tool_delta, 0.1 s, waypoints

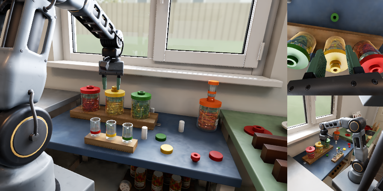R -126 164 714, 0 100 0, -100 0 -10, 44. Base. Camera 338, 1 27 96, 100 -5 0

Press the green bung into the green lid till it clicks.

R516503515500500528500 B499500500
